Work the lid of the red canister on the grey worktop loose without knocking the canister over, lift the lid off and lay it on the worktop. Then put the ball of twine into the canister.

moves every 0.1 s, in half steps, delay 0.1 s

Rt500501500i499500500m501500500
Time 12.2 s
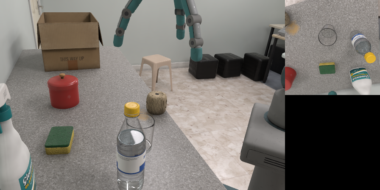C525 R516531389500600500454500411184t500394679i591553679m409553679e614481426

R489502509500496503500t500512500i490494500m510494500
R471506525500492503500
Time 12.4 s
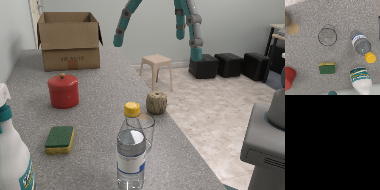C525 R516531389500600500454500411184t500395679i591553679m409553679e614481426

R450510541500486506500t500510499i491495499m509495499
R431514556500480508500t500507499i491495499m509495499
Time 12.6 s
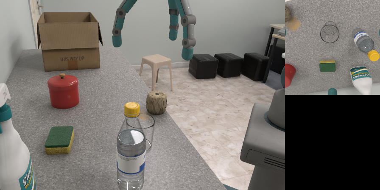C525 R511532393499600500458499409169t500406679i582547679m418547679e613482426

R423518565502478510500t500506500i490494500m510494500
R420520567505476510500t500506500i490494500m510494500
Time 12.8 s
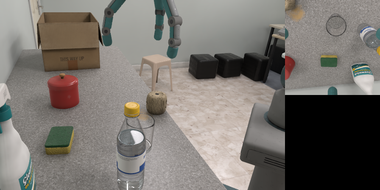C525 R505533397496600500464498407162t500409679i578545679m422545679e610483426

R418520566503476511500t500506500i495497500m504497500
R418522566503476511500t500507500i496498500m504498500
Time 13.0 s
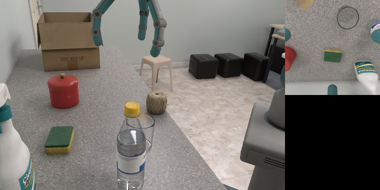C525 R494536407492600501475499403146t500414679i570541679m430541679e605485427

R418522566505478513500t500508500i497498500m504498500
R418526566506478511500t500499500i495497500m505497500
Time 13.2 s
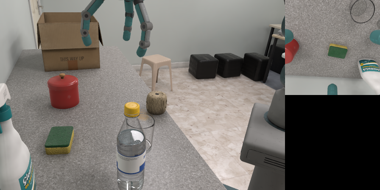C525 R485539414488599501484499401141t500418679i569540679m431540679e599487428

R420528565506476511500t500506501i485491500m515491500
R420530565506476511500t500503500i499500500m501500500
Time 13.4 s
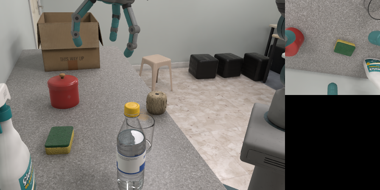C525 R478541420486599501490500400137t500420679i567539679m433539679e593490429

R420530565506478511500i498499500m502499500
R421534563506478511500i507504500m493504500
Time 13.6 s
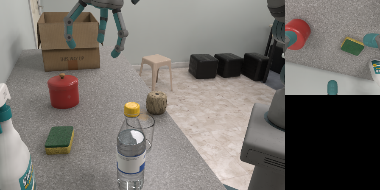C525 R467545429481598502502502400126t500423679i561535679m439535679e587494430

R421536563506476511500
R423540562506476511500
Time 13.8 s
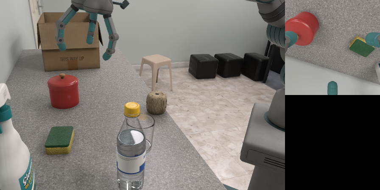C525 R460548434478598502508504400128t500423679i563536679m437536679e581499432

R424546560507478513500
R425550559507478513500
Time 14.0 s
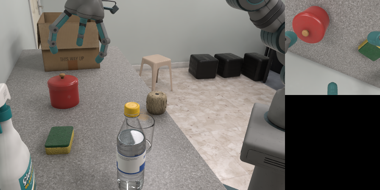C525 R449554442474597502520507402133t500423679i566538679m434538679e574504434

R428556556509478511500
R435562551509480511500
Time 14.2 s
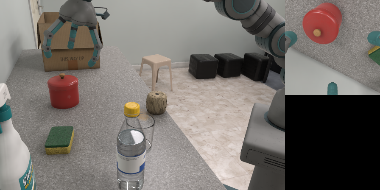C525 R441560449470595502528511405133t500423679i566538679m434538679e569511436

R447558541507482510500
R461550529506486508500
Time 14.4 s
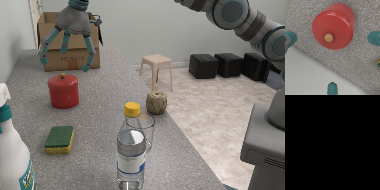C525 R434567455467594503535515407133t500423679i566538679m434538679e563518438

R476532516504490507500
R492512506
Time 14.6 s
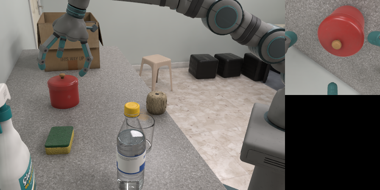C525 R431572457465594503539517410133t500423679i566538679m434538679e561522439

hold
hold
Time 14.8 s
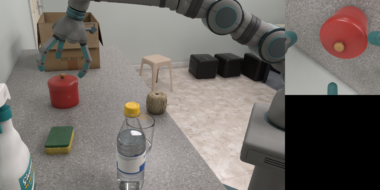C525 R430572458464593503540518410133t500423679i566538679m434538679e561522440

R500502500
R500516500500500497500
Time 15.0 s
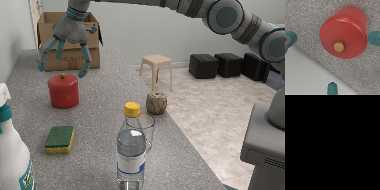C525 R430572458464593503540518410133t500423679i566538679m434538679e561522440

R501532499498500493500
R503548500498500490500
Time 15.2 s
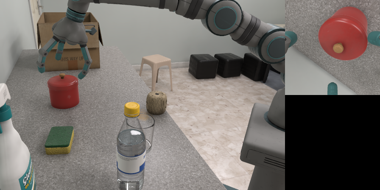C525 R430575458465594503540518410133t500423679i566538679m434538679e560523440

R501550501500500492500
R501548501500500492500
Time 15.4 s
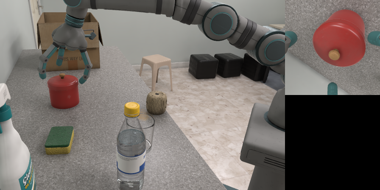C525 R430580458469595502541516410133t500423679i566538679m434538679e558526440

R503538500500500492500
R503530500500500494500
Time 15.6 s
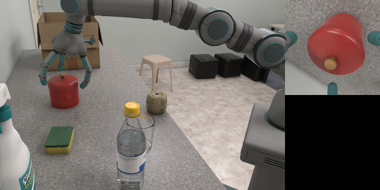C525 R431585458472596502541514410133t500423679i566538679m434538679e556530440

R501522499498500496500
R500508500
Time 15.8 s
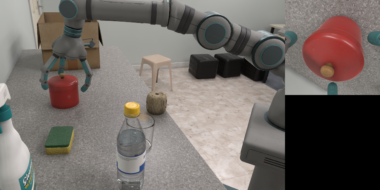C525 R431589458474596502541513410133t500423679i566538679m434538679e555533440

hold
hold
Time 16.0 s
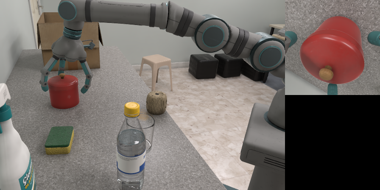C525 R431590457474597502541513410133t500423679i566538679m434538679e554536440

hold
Rt500508500i495497500m505497500
Rt500515500i490494500m510494500
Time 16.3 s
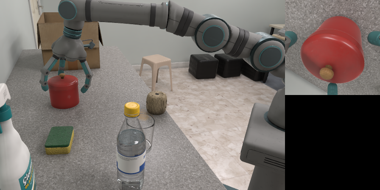C525 R431589458474597502541513410133t500423679i566538679m434538679e554535440

Rt500513500i490494500m510494500
Rt500506500i490494500m510494500
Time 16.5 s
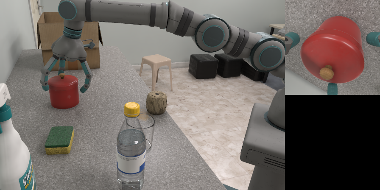C525 R431589458474597502541513410122t500431679i562536679m438536679e554535440

Rt500497500i490494500m510494500
Rt500497500i490494500m499500500
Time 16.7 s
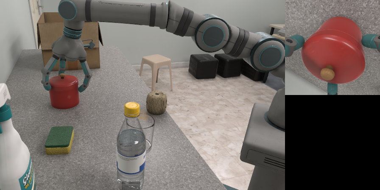C525 R431589458474597502541513410110t500436679i556532679m443533679e554535440

Rt500503500i498499500m502499500
Rt500509499i493497498m508497498
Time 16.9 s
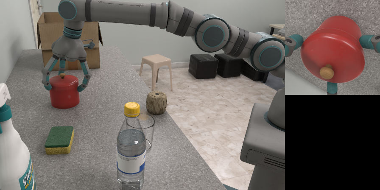C525 R431589458474597502541513410108t500433679i553529679m444531679e554535440

Rt500513499i490495498m515492498
Ri488493497
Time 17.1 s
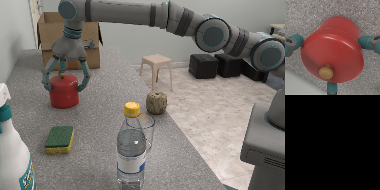C525 R431589458474597502541513410106t500435679i552530679m444532679e554535440

R503498500m513491498
R514498500i488493498
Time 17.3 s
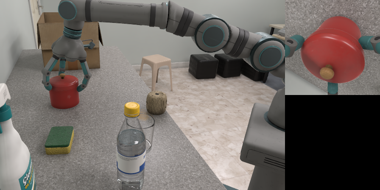C525 R431590458474597502541513410105t500436679i552530679m446532679e554535440

R527498498
R535498498
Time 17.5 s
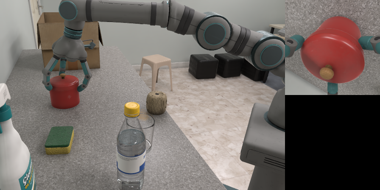C525 R432590458474597502541513410105t500436679i551529678m445532679e556532440

R538498497
R535498498
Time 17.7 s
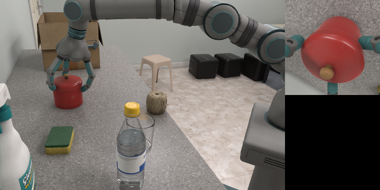C525 R436590457474597502541513410105t500436679i551529679m445532679e560524440

R527498498
R514498500
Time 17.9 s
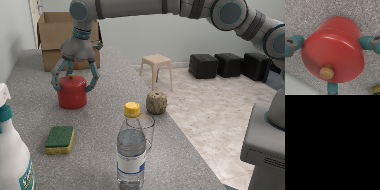C525 R439590457474597502541513410105t500436679i551529679m445532679e564518440

R506498500
hold
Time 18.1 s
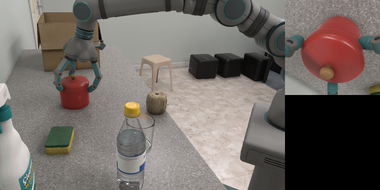C525 R441589457474597502541513410105t500436679i551529679m445532679e566516440

hold
hold
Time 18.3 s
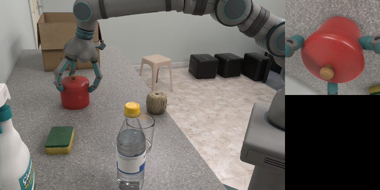C525 R441590457474597502541513410105t500436679i551529679m445532679e566516440

hold
hold
R501496501
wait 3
Rt500505499i494497499m507495499
Rt500499500i499500500m500500501
Rt500498500i502501500m498501500
Rt500496500i504502500m496502500
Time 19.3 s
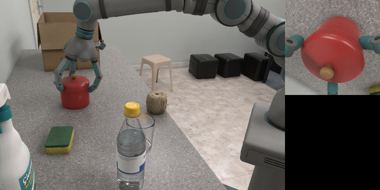C525 R441589457474597502541513410106t500435679i552530679m445532679e566516440

Rt500494500i508505500m495503499
hold
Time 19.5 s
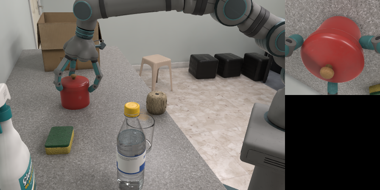C525 R441589457474597502541513410110t500433679i554531679m443533679e566516440

Rt500499500i505503500m498501500
hold
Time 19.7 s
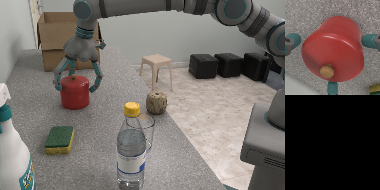C525 R441589457474597502541513410117t500430679i557533679m441534679e566516440

R500500500501500496500
R497496500500500489500
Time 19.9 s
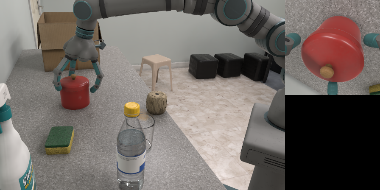C525 R441589457474597502541513410120t500430679i560535679m440535679e566516440

R494494500498500484500
R496494502498500484500
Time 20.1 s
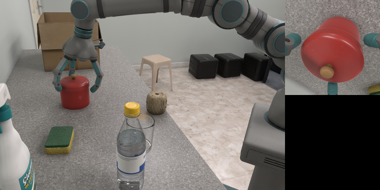C525 R441589457478598502542511410120t500430679i560535679m440535679e563519440

R500496503500500486500
R503498503500500492500
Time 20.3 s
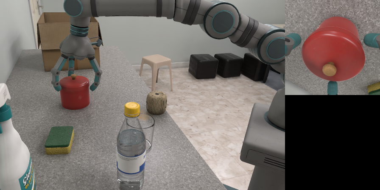C525 R441588457484599501542508410120t500430679i560535679m440535679e558527440

hold
hold
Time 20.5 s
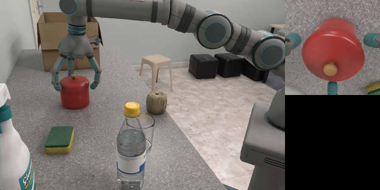C525 R441588457488599501543506410120t500430679i560535679m440535679e555533440

hold
hold
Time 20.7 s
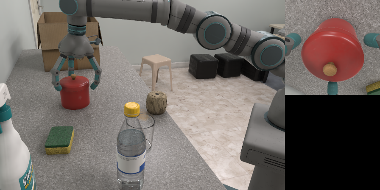C525 R441588457487599501543506410120t500430679i560535679m440535679e555533440

Rt500501500i499499500m501499500
Rt500512500i490494500m510494500
hold
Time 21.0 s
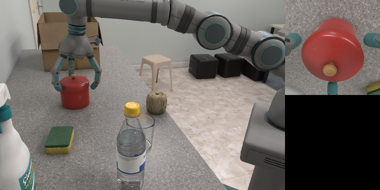C525 R441588457488599501543506410119t500431679i560534679m440535679e555533440

Rt500512500i490494500m510494500
Rt500501500i499499500m502499500
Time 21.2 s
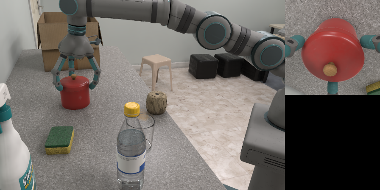C525 R441588457487599501543506410107t500437679i555531679m444533679e555533440

Rt500508498i489494498m511493498
Rt500516497i480488496m521487496
Rt500521496i474485494m526484494
hold
R500496500500498500500
R500494500501492499500i476486494
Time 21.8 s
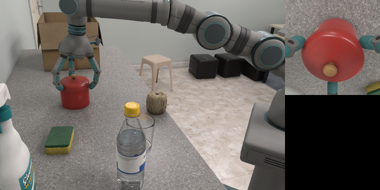C525 R441588457488599501543506410105t500438679i553531679m445532679e555533440

R500492500500496500500
R501494499499510501500
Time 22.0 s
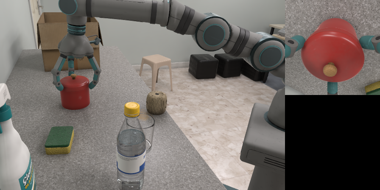C525 R441588457488599501545506411105t500438679i553531679m445532679e554535440

R501490501499512501500
R501492501501502501500
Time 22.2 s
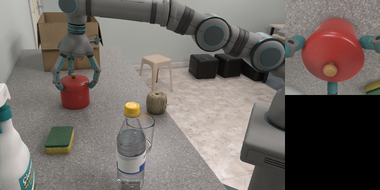C525 R441587457488599501542506410105t500438679i553531679m445532679e555534440

R501492501501496501500
hold
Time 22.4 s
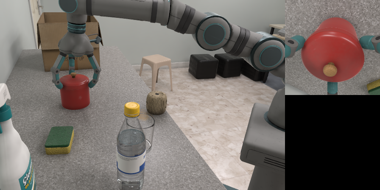C525 R441587457487599501541507409105t500438679i553531679m445532679e555533440

hold
hold
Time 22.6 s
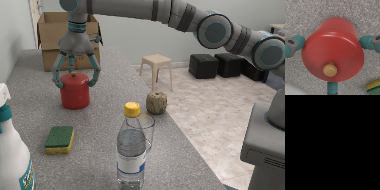C525 R441586457487599501542507410105t500438679i553531679m445532679e555533440

R500496500
R503478500500500503500
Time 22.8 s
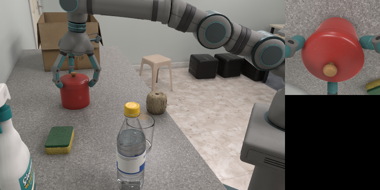C525 R441586457487599501542507410105t500438679i553531679m445532679e555533440

R507460501
R523460508
